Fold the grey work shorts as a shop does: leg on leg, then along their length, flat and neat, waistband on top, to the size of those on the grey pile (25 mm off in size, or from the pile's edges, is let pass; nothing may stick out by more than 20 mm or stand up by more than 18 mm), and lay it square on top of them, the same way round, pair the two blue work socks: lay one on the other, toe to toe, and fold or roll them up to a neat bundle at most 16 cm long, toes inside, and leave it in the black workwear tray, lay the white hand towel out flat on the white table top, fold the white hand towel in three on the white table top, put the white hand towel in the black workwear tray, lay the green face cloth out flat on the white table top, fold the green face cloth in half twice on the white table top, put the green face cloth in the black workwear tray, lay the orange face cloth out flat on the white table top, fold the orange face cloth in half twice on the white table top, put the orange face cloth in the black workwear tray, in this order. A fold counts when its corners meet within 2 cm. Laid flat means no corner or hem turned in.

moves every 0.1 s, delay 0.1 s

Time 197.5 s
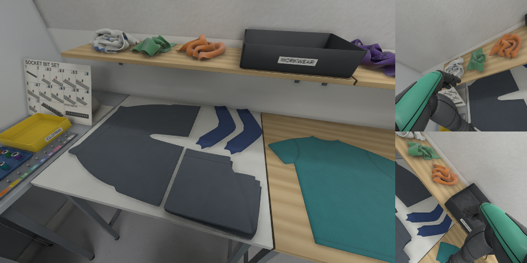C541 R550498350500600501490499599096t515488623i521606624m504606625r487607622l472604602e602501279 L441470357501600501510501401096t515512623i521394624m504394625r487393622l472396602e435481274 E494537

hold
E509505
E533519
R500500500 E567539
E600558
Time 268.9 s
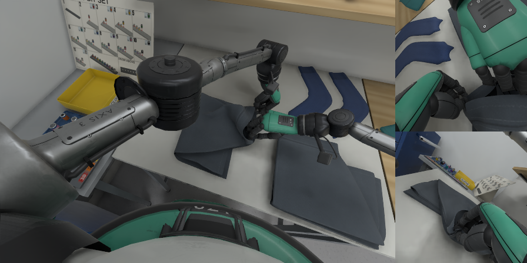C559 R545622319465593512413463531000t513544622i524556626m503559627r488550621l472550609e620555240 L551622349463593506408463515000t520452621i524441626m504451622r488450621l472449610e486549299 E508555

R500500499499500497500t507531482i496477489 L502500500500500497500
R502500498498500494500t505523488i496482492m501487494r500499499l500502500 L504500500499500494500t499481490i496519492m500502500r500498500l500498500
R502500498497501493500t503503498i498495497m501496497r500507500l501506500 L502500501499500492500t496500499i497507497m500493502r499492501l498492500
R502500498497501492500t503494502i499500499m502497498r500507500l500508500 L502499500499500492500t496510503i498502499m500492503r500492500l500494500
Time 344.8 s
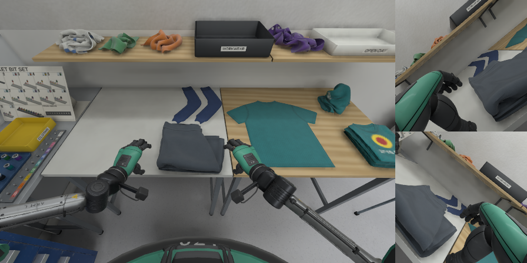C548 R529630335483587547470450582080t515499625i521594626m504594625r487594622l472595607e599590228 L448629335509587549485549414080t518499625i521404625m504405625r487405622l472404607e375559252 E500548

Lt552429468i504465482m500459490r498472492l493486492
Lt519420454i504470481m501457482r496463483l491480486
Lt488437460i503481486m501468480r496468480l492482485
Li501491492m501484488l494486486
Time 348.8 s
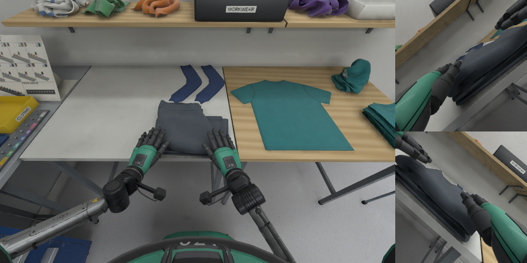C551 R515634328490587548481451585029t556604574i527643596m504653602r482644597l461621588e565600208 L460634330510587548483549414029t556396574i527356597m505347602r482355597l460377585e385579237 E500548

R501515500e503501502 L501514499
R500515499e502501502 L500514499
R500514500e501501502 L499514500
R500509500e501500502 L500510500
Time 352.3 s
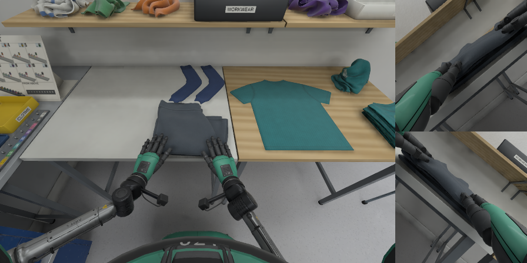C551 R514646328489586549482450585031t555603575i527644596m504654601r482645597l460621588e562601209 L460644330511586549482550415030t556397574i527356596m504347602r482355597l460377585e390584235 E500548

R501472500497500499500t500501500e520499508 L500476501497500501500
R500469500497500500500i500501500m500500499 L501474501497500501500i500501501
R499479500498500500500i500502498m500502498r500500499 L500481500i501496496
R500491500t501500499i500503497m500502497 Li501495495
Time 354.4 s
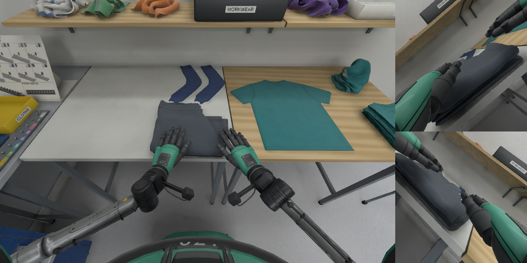C551 R528632328484588545470452582029t555604574i527643597m504653602r482644597l460622587e591592216 L479632329510588547482548414029t555396575i527357597m504347602r482355597l460377585e397590240 E500548

hold
hold
hold
hold
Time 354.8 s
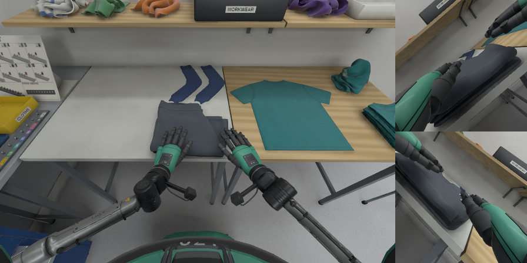C551 R529632328483588545470452582029t555604574i527643597m504653602r482644597l460622587e593591217 L480632330510588547481548414029t555396575i527357597m504347602r482355597l460377585e398591241 E500548

L501501500501500499500
L500503500
Rl500502498 L500507500
L500512500
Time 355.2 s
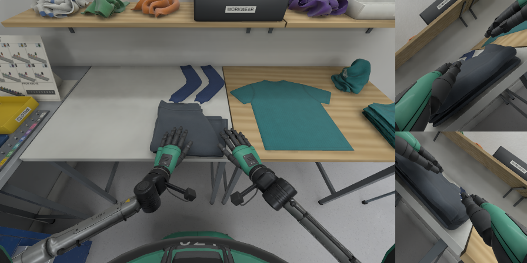C551 R529632328483588545470452582029t555604574i527643597m504653602r482644597l460622587e593591217 L480633330510587548482549415029t555396575i527357597m504347602r482355597l460377585e398591240 E500548

L500515500
Rl500501498 L500515500
L500514500
Rl499500500 L500513500
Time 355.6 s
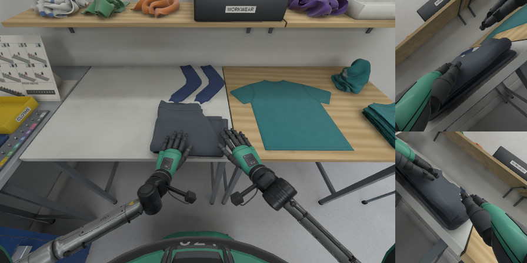C551 R529632328483588545470452582029t555604574i527643597m504653602r482644597l460624584e593591217 L480640330510587548482549415029t555396575i527357597m504347602r482355597l460377585e400593239 E500548

Rl500499501 L500508500
hold
R500499500
hold
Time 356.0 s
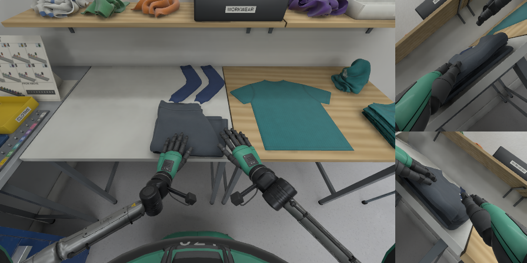C551 R529632328483588545470452582029t555604574i527643597m504653602r482644597l460623585e593591217 L480643330510587548482549415029t555396575i527357597m504347602r482355597l460377585e401594238 E500548

hold
hold
L499500500
hold
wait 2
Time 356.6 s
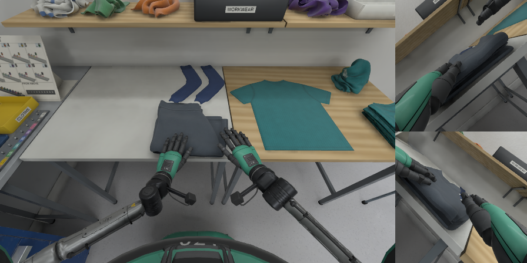C551 R529632328483588545470452582029t555604574i527643597m504653602r482644597l460623585e593591217 L480643330510587548482549415029t555396575i527357597m504347602r482355597l460377585e401593238 E500548

L500502501
L500504501l500501500
L500505500
L499505500
L500505500t501500500
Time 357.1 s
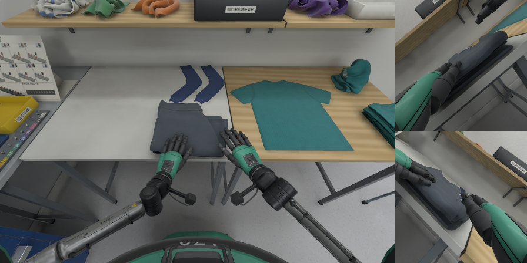C551 R529632328483588545470452582029t555604574i527643597m504653602r482644597l460623585e593591217 L480644330510587548482549415029t555396575i527357597m504347602r482355597l460377585e402594238 E500548

R500500500 L500505500
L500505500t501500500
L500505500l500502503
L500505500
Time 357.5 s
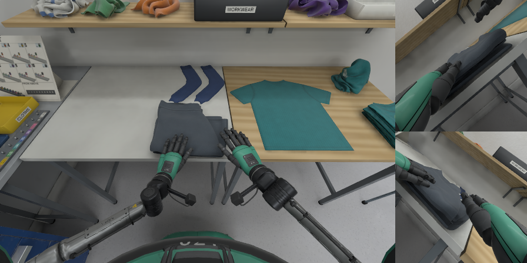C551 R529632328483588545470452582029t555604574i527643597m504653602r482644597l460623585e593591217 L480645330510587549482550415029t555396574i527357596m504347602r482355597l460376583e402594238 E500548

L500505500
L500506500t501501501r500501500
Lt502501501l500502503
L499506500
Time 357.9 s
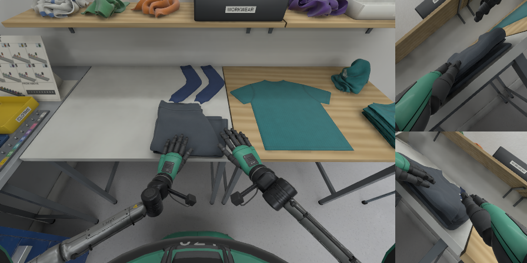C551 R529632328483588545470452582029t555604574i527643597m504653602r482644597l460623585e593591217 L480646330511586549482550415029t555395574i527356596m504347602r482355597l460376584e403594238 E500548

L499506500i499501502r500501501
Lt499501501m501500500l500503504
Li499502503
Lt502502502l500503503
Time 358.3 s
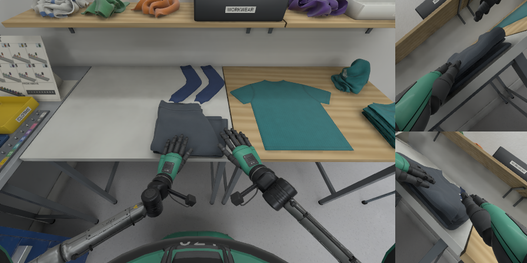C551 R529632328483587545470452582029t555604574i527643597m504653602r482644597l460623585e593591217 L480646330511586550482551416030t555395574i527355595m504346602r482355597l460376584e403595238 E500548

Li500503504l500502502
Ll500501501
L500499501499500500500l500501500
L500492500497499500500i499504504m500500501r500500501
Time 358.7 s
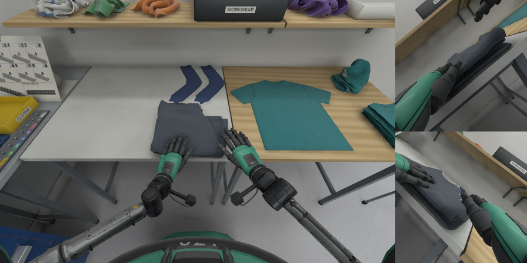C551 R529632328483587545470452582029t555604574i527643597m504653602r482644597l460623585e593591217 L480646330511586550482551416031t556396575i527355596m505346601r482355597l461378586e403595238 E500548

L500485499495499500500l499500499
L500477499t501500500l499499497
L500473500498500501500t499499499i500498498m499500499l499498496
L500482500i501498497m499499498
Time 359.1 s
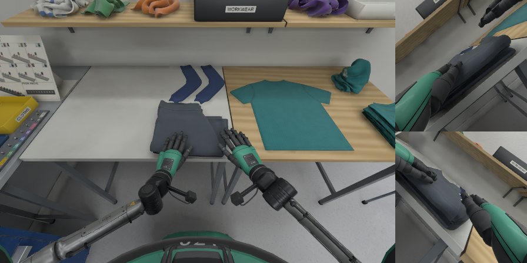C551 R529632328483588545470452582029t555604574i527643597m504653602r482644597l460623585e593591217 L480639330510588547483548414030t557397576i526359600m505346602r482355598l461380589e401593238 E500548

L500493500499500500500m500500499r500500499
Li500499499
Lm500501501
R499500500 L500500502
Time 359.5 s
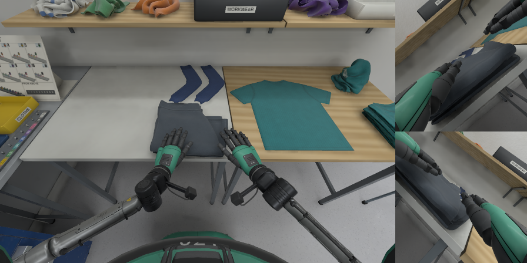C551 R529632328483588545470452582029t555604574i527643597m504653602r482644597l460623585e593591217 L480635330510589545482546413029t556396575i527357597m504346601r482356598l460380589e399592239 E500548

R493499500500501500500 L494499514500501500500
R486499500500502500500 L487498528500502500500e493492518
R483499500500503500500 L483497535500503500500e491490522
R482499501500503500500 L482497537500503500500e492490521
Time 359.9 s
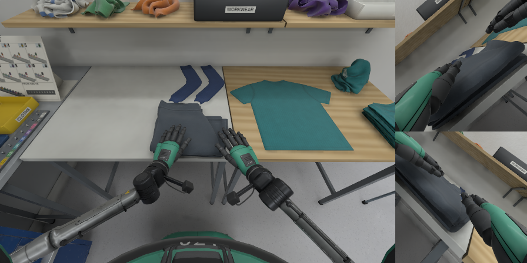C551 R526632328484588546471452583029t555604574i527643597m504653602r482644597l460623585e589594217 L477634336510589545481546413030t556396575i527356597m504347602r482355597l460380589e398591243 E500548

R482500500500503500500 L482497536500503500500
R483499500501503500500 L483497536500503500500
R483499500 L483497535500502500500
R482499500500502500500 L483497535500502500500
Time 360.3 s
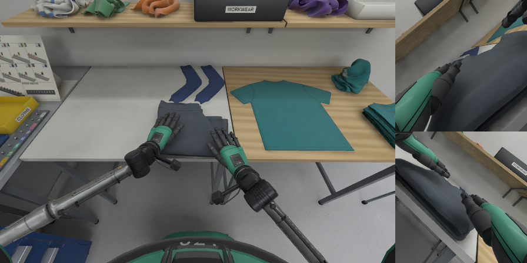C551 R518632328486587547475451584029t555604574i527643597m504653602r482644597l460623585e579598215 L470633352512589544477546414030t556396575i526356597m504347602r482355597l460380589e396587253 E500548

R483499500500503500500 L483498536500503500500
R483499500500503500500 L483497536500503500500
R482499500500503500500 L483497536500503500500
R483499500500503500500e483504502 L483497536500503500500
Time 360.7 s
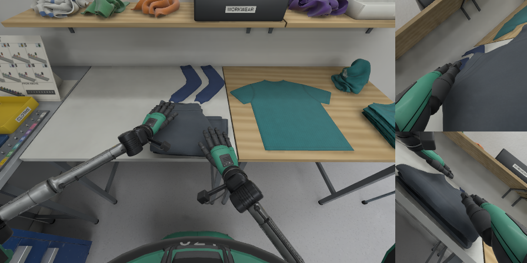C551 R511632328487587547478451585029t555604574i527643597m504653602r482644597l460623585e569601213 L462632368514589544474546415029t556396575i526356597m504347602r482355597l460380589e396582262 E500548

R483499500500502500500e490504506 L483497536500503500500
R483500501500502500500e493504508 L484498534500502500500
R489506500e499502508 L490504522500501500500
R496512500e502500504 L496511508
